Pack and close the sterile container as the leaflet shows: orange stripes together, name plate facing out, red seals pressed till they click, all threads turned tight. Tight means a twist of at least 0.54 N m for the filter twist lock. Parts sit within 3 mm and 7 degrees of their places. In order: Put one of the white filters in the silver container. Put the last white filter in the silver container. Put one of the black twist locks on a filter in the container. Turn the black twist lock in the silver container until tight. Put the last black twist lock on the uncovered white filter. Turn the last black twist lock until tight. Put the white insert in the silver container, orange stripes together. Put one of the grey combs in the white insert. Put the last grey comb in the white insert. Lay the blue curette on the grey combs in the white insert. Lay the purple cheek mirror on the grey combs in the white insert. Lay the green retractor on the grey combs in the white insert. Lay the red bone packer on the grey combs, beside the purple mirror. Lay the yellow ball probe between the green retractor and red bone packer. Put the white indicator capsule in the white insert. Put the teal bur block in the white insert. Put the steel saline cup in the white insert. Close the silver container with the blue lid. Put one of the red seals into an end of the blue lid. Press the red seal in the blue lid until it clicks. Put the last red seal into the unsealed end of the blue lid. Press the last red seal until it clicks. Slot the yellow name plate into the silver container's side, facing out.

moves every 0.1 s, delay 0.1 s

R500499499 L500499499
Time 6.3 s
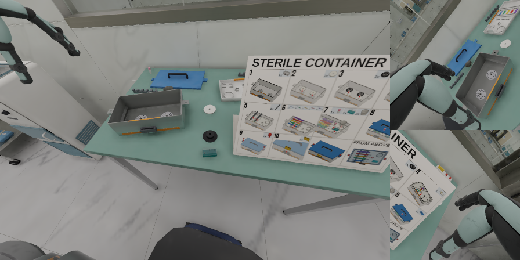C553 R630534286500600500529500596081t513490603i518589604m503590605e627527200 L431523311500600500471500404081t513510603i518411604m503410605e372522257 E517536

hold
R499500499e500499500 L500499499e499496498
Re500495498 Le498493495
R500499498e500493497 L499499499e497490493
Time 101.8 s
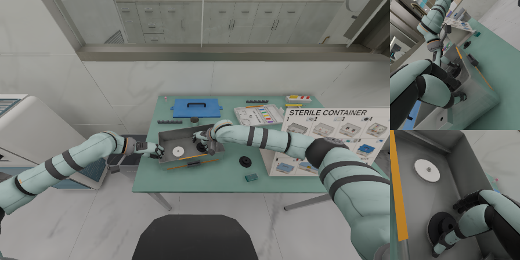C552 R507639336500600500425500566072t513496603i518580606m503581606e591581290 L462626313530595507408530477000t514467604i519457606m505455604e377585254 E500544

Rt502500500
R501499499t500502499
Rt500502499
Rt499502499
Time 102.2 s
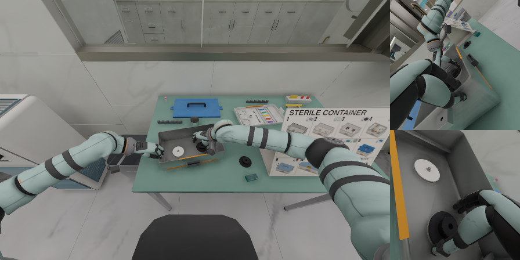C552 R507639336500600500425500566070t514497604i518580606m503581605e591581290 L462626313529595507408530477000t514467604i519457606m505455604e377585254 E500544

R500499498t499502499
hold
hold
R501499498t500501501
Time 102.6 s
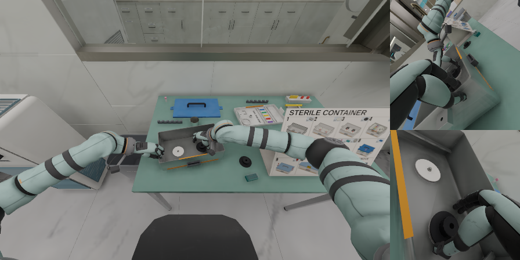C552 R507640336500600500425500566068t512499603i518580606m503581605e591581290 L462626313530595507408530477000t514467604i519457606m505455604e377585254 E500544

R501501496501500499500
R501502495t500500501
R501501495
R502500496
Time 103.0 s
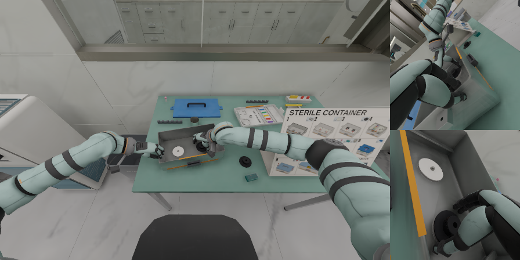C552 R507641334500600501425500566068t512499604i518580606m503581605e591582290 L462626313530595507408530477000t514467604i519457606m505455604e377585254 E500544

hold
Rm501498500
Rt500503500
Rt500506500i500497499m500495500
Rt500506500m500495500
Rt500506500i500496500m500494500
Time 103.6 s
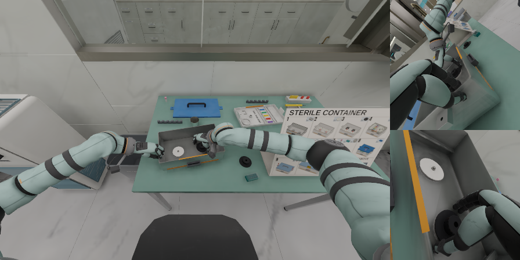C552 R508641334500600501425500566065t512501604i518579606m503580605e592582289 L462626313530595507408530477000t514467604i519457606m505455604e377585254 E500544

Rt500501500i500494500m500495500
R500499499i500494500m500495500
Ri500495500m500495500
Ri500494500m500495500
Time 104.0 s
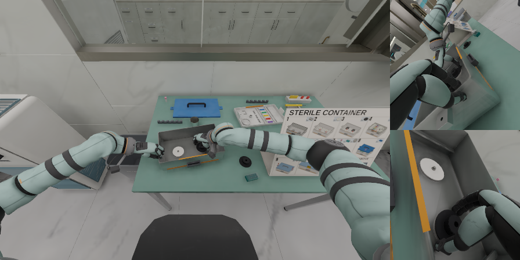C552 R508641334500600501425500566058t512503604i518572605m503574605e592582289 L462626313530595507408530477000t514467604i519457606m505455604e377585254 E500544

Rm500495500
Ri500495500m500495500
Ri500498500m500495500
Rt501505500m500500501
Rt501521499i500489499m500496499
Rt502536494i500480496m500491498 Lt507476489i497519491m499510495
Rt503542490i499475494m500487497
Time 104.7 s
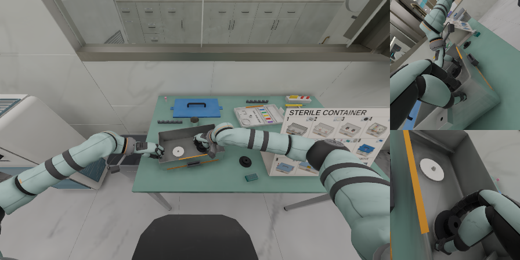C552 R508641334500600501425500566051t512505604i518567605m503568605e592582290 L462626313529595507408530477000t514467604i519457606m505455604e377585254 E500544

hold
Rt504542489i499473493m500485496
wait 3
R500500499500511500500
R500500500500522500500
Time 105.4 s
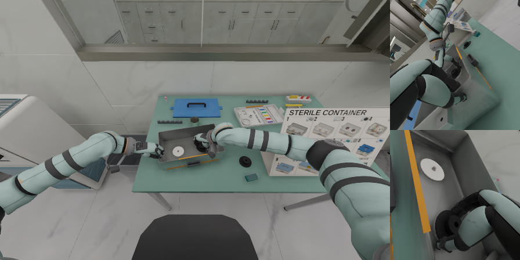C552 R508641334500600501426500567050t511505604i517567605m503568605e592582289 L462626313529595507407530477000t514467604i517457606m505455605e377585255 E500544

R501500500500526500500
R501500501500526500500t510542489e489513497
R501499501500521500500t515541489
R501499501500514500500
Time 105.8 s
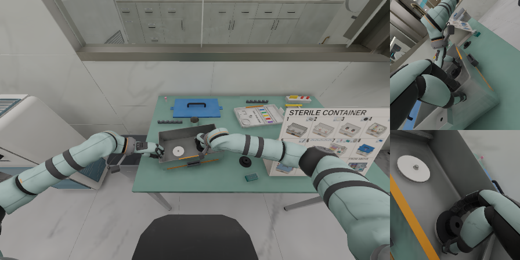C552 R507641334500600500454500589048t500506603i520565605m503568605e589588288 L462626314529595507407530477000t514467604i517456606m505455605e377585255 E500544

R500499499500495500500t522541489m500484496
Rt524542489
L501499499
Rt522543488m500485496
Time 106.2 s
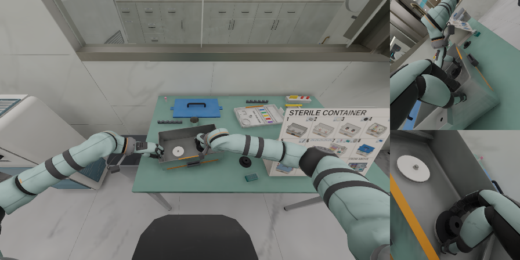C552 R507641334500600501451499587048t503505603i520565605m503568605e589588287 L461626314529595507407530477000t514468605i517457606m505455605e377585255 E500544

hold
R500499500500504500500t522544488
R500499500500507500500
R501499500500508500500t520544487
Rt509542488 Lt507475488m499509495
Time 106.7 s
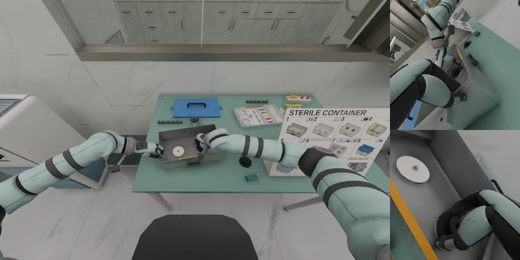C552 R507641334500600501454499589047t516506605i519564605m503567605e588589287 L462626314529595507407530477000t514467605i517457606m505455605e377585255 E500544

hold
Rt490534488i498478493m501486497
Rt486528488i499477491m501483496 Lt507477489i498521490m500509495
R500498499500500500500t489513494i500483493m501488498
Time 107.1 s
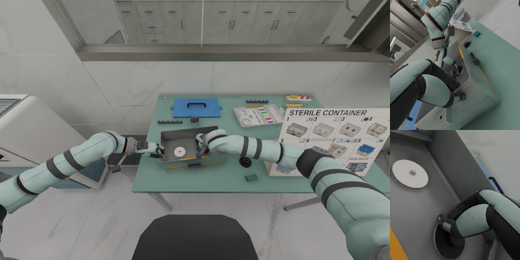C552 R507641334499600500457499590000t529539597i517548602m503555602e587589287 L462626314530595507408531477000t513466604i517456606m503453606e377586255 E500544

Rt494508497i500485494m501491498
Rt494509496i501484494m500493499 Li497519490m502509495
Rt494511495i500484493m500494499
Rt494513493i499483492m500494499
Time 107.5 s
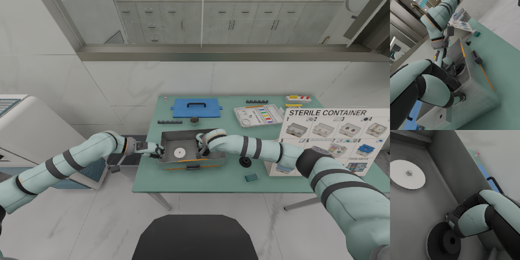C552 R507641334499600500457499590000t524544596i517543602m504544601e587589287 L462626313530595507407530477000t513467604i519457606m503453606e377585255 E500544

Rt494514492i500482491m500493498 Li497517491m500510494
Rt494515491
Rt494515490i498483491m501494498
Rt494514491i498484492m501496499
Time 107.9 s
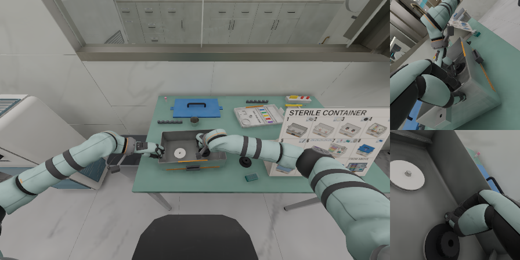C552 R507641334499600500457499590000t524545597i517540602m503539601e587589287 L462626313530595507408530477000t513466604i518457606m503453605e377585255 E500544

Rt496510493i498488494m500499500
Rt494492502i499506503m499512504
Rt491470506i498528506m499528506
Rt492461505i498538504m500535504
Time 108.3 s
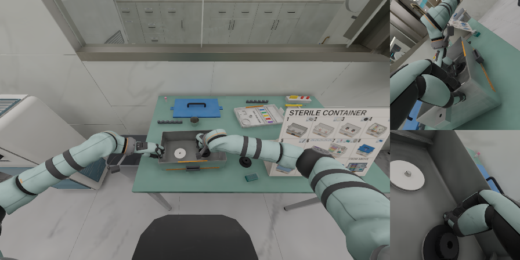C552 R507641334499600500457499590000t526542598i519539603m503541602e587589287 L462626313530595507407530477000t513466604i518457605m502453605e377585255 E500544

R501499500t492466503i499531502
Rt492464502i500523497m501518499
Rt489458501i500510498m500517498
Rt486455500i500504499m499519498
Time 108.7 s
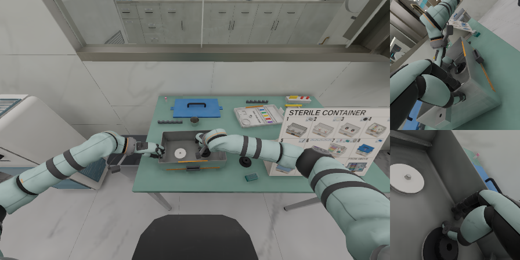C552 R506640334499600501457499590029t520529599i517577608m504564606e587589288 L462626314530595507408531477000t513466604i518457606m502453605e378586255 E500544

Rt489453497m499521497
Rt489453493i501497500m499523497
Rt488451489i501497499m498524496
Rt489453487i501497499m498524495 Lt507478489i497520490
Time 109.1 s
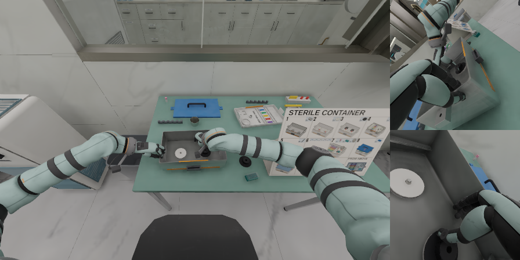C552 R505638335499600501458499591044t518517605i517580607m505568606e587589289 L462626314530595507408531477000t513465604i518456606m502452606e378586256 E500544

R508508503500496499500t489458485i500502499m497527494
R511505505500487499500t491465485m497526493
R508497503500475499500t500501500
R505495499500464499500t503518507m497505498 Li497519491
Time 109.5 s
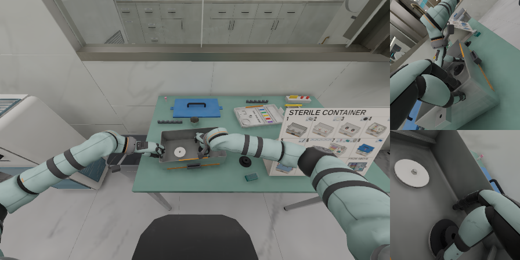C552 R507640334500600499449501586081t508475596i518579606m504591602e589587288 L462626314530595507408531477000t513466604i519456606m502453605e377586255 E500544

R502496498500461500500t504523509m499503500 L500498497
R501496499500468501500t503518506m501489505
R500497500500479501500m502485505
R500498500500491501500m502486504
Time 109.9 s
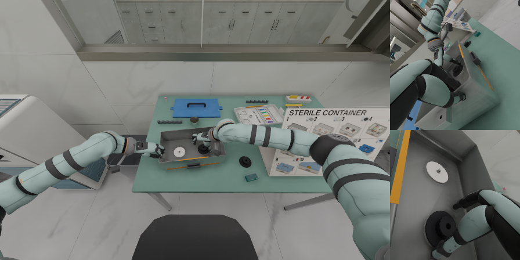C552 R509640334501600500413501550079t512495604i517580606m502595601e592577291 L462626313530595507408530477000t513466604i518456606m502453605e377585255 E500544

Rt500503500m501492502
hold
hold
R501499497
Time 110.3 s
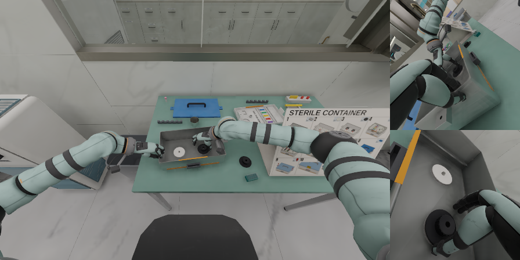C552 R509640334501600500409501543070t513498604i517580606m504581605e592576292 L462626313529595507407530477000t513466604i518456606m502454605e377585255 E500544

R501500494500499500500t500502500
R501501493t500502500
R502501493
R502501494500500501500
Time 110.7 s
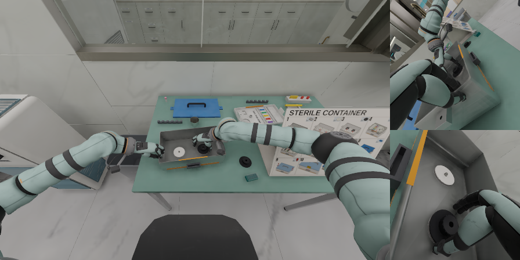C552 R509640333501600500409501542068t512499604i517580606m504580605e593576292 L462626313530595507407530477000t513466604i518456606m502454605e377585255 E500544

R501501494t500499500
hold
hold
R501499499
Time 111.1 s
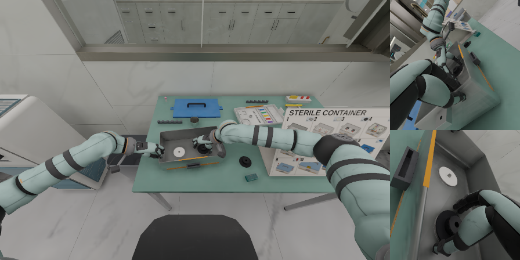C552 R509641331500600500409500542068t512499604i517580606m503580605e594577291 L462626313530595507407530477000t513467604i518456606m502454605e377585255 E500544

Rt500506500i500496500m500495500
hold
Rt500506500i500496500m500495500 Lt505477489m502510494
Rt500502500i500496500m500495500
Rt500500501i500496500m500495500
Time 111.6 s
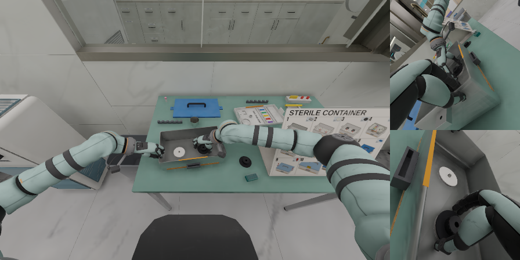C552 R509641331500600500409500542060t513503604i517576605m503577605e594577291 L462626313530595507407530477000t513466604i518456606m503454605e377585255 E500544

Rt500500501i500496500m500495500
Rt500501500i500496500m500495500 Lm500511493
Rt500498500i500496500m500495500
Ri500495500m500495500
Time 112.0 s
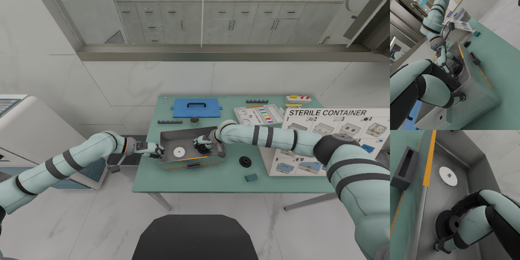C552 R509641331500600500409500542055t513503605i517571605m503571605e594577291 L462626313530595507408530477000t513466604i518456606m503454605e377585255 E500544

Ri500495500m500501500 Lt506477489m502510495
Ri501500500m500499500
Rt501515500i500491499m500495499
Rt502531497i500482497m500490498 Lm500511493
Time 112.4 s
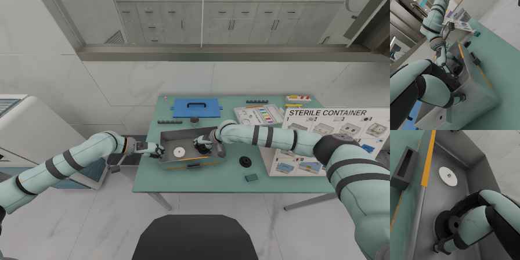C552 R509641331500600500409500542055t512501605i518568606m503570605e594577291 L462626313530595507408530477000t513467604i518456606m504454605e377585255 E500544

Rt503540492i499475494m500487497
Rt502538492m500487497
Rt501538490i499474492m501485496 Lm503510495
Rm501484496
